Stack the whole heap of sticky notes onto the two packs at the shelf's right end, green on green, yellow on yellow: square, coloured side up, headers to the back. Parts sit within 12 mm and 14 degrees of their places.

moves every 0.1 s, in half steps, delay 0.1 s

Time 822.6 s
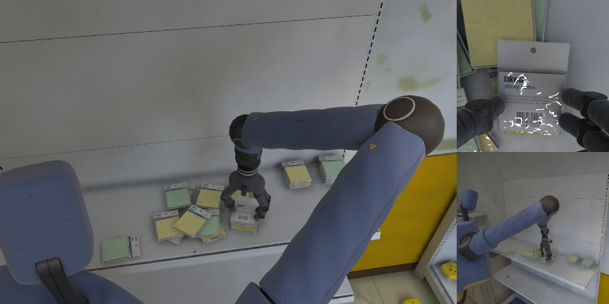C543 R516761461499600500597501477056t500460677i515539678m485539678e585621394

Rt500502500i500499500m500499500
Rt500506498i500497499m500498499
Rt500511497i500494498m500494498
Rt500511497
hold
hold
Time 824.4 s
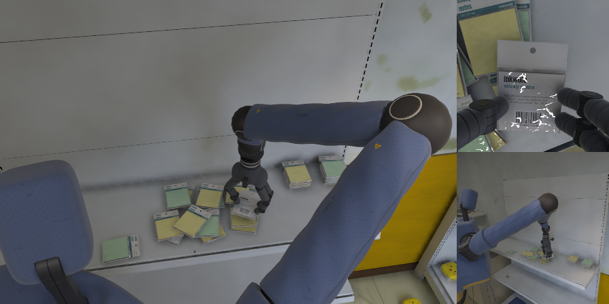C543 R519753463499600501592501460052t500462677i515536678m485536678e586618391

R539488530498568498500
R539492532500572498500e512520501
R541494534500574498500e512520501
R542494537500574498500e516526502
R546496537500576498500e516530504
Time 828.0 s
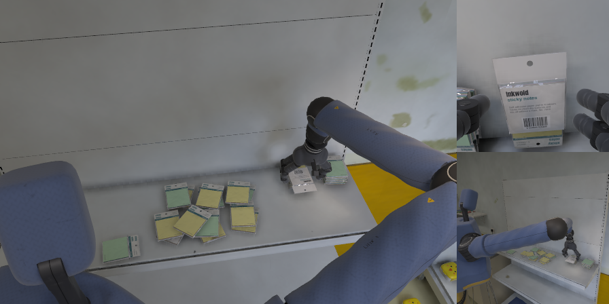C543 R567755494496596528400496500095t500440677i515558678m485558678e614646373

R494510495520500504500
R494510495512500503500
R496510498506500501500
R498506500
R498502498
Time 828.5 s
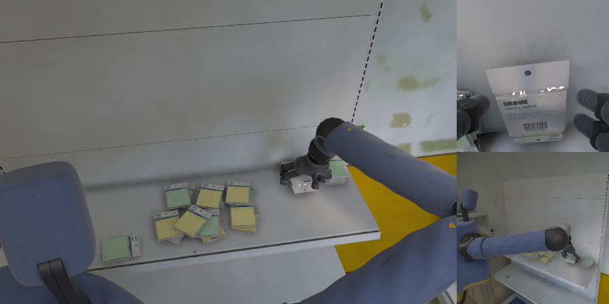C543 R567758493494591541400494500095t500440677i515558678m485558678e621653364

Re502500496
hold
hold
hold
hold
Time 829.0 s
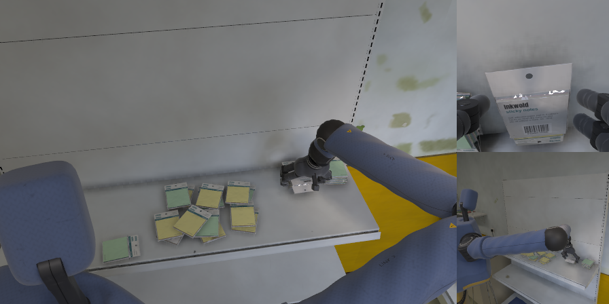C543 R567759493494591542400494500095t500440677i515558678m485558678e621652364

R496496502
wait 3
Rt500504500i500497500m500503500
hold
Rt500504500i500497500m500503500
Rt500504500i500497500m500503500
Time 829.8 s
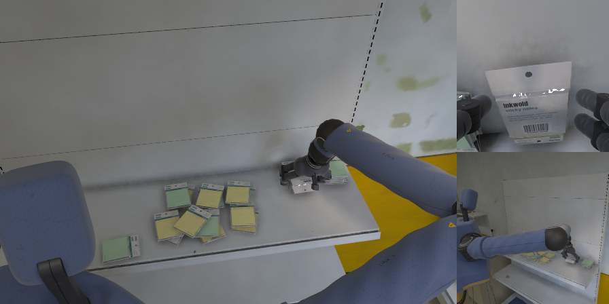C543 R567759493494591542400494500093t500443677i515556678m485560678e621652364

Ri500497500m500503500
Rt500503500i500497500m500503500
Rt500503500i500497500
Rt500504500i500497500m500502500
Ri500497500m500502500
Rt500504500i500497500
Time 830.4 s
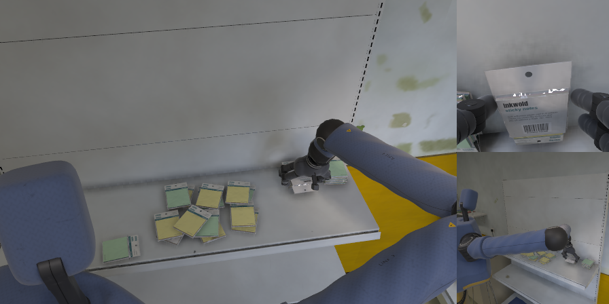C543 R567759493494591542400494500086t500449677i515551678m485564678e620652364

Ri500497500
Rt500504500i500497500m500501500
Ri500497500
Rt500503500i500497500m500501500
hold
R496494500
R496490500
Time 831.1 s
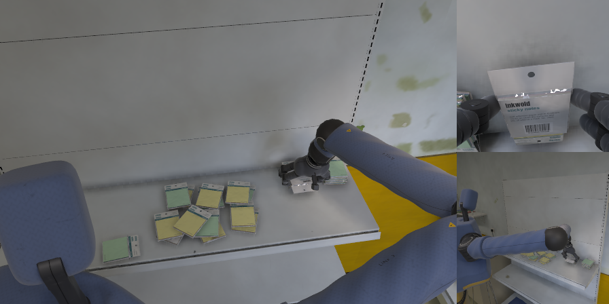C543 R567759493494591542400494500082t500453677i515549678m485566678e620652364

R496482500
R496474502
R496460504
R497450506
R497442506498500500500e492474501
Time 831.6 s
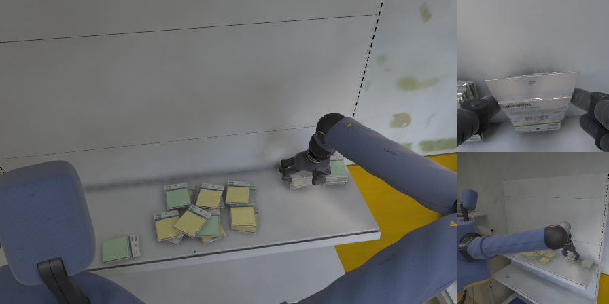C543 R567753494494591542400494500082t500453677i515549678m485566678e620650364

R495440508494500499500e485466511
R493446509484500496500e466458537
R495456512472500495500
R495472514460500494500
R495482514455500491500
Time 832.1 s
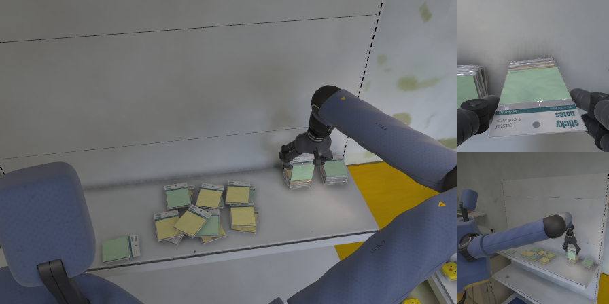C543 R567740496495596529400495501082t500453677i515549678m485566678e613640370

R495492512457500492500
R495498510465500492500e408468593
R498500502478500496500e438478560
hold
R499496494498502498500
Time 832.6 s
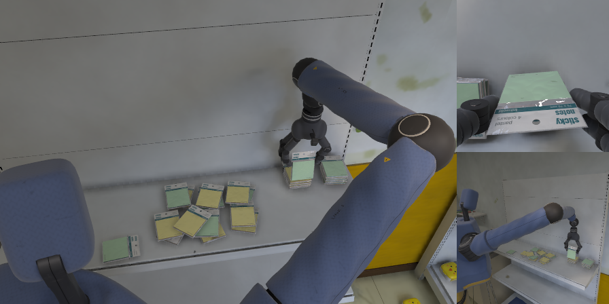C543 R567739498499600500400499501082t500453677i515549678m485566678e593630392

R498496496
hold
R500498502
R521498506
R547498509500502500500
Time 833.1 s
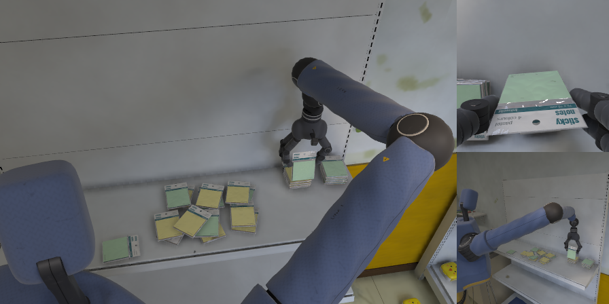C543 R567739498500600500400500502082t500453677i515549678m485566678e592630393

R571498511500506500500
R583498515500506500500
R587498517500506498500e497514512
R583498517502506498500e495512514
R571496515502506498500
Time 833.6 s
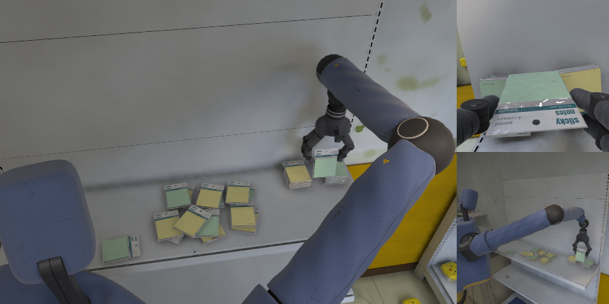C543 R589739502499600499400499506082t500453677i515549678m485566678e593633393

R559496514
R532504517500502498500
R508512523
R493516527
R493516527
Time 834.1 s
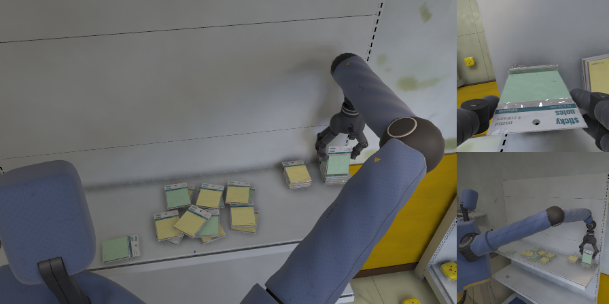C543 R599742508499600500400499509082t500453677i515549678m485566678e591636397

R493518525
R496520524
R496524520
R494526517
R494526516
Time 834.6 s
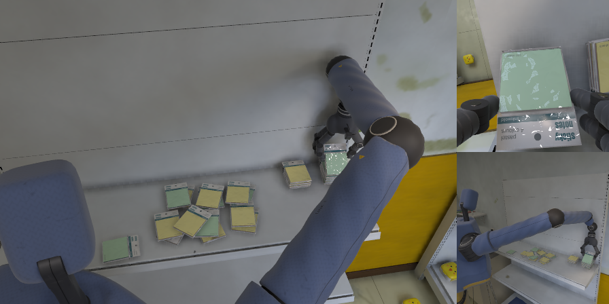C543 R599748514500600500400500509082t500453677i515549678m485566678e586641405

R495526510
R495524506
R496520502
R496518500
R496516498
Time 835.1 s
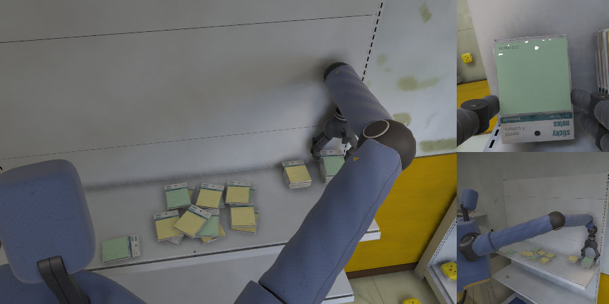C543 R599755517500600500400500509082t500453677i515549678m485566678e585646408

R496508498
hold
hold
hold
hold
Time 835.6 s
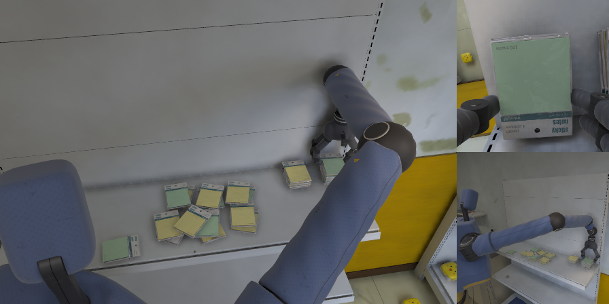C543 R599757517500600500400500509082t500453677i515549678m485566678e585648408

hold
hold
R498496496
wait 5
Ri500498500
Rt500501500i500499500
Rt500499500i500501500m500501500
R496496498t500498500i500502500
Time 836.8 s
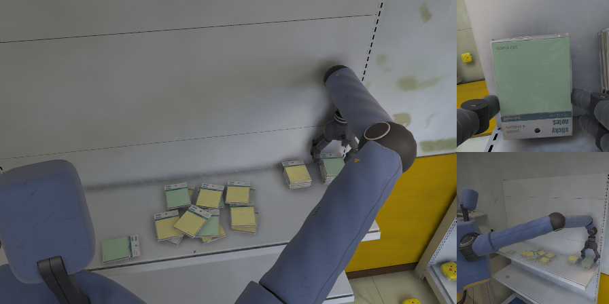C543 R599757517500600500400500509082t500453677i515550678m485566678e586648408

R496494498m500499500
R496488498m500496500
R496482498t500494500i500502500m500494500
R496472498t500494500m500493500e485492511
R496464498i500502500m500493500
